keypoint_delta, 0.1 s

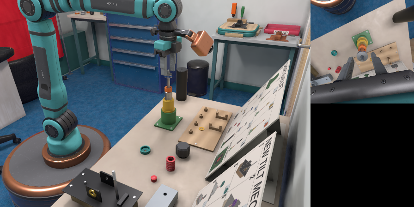R 38 362 893, -1 100 0, 62 0 78, 45. Camera 606, -2 50 87, 100 3 0

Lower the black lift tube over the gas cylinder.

R500474510504501498503500499
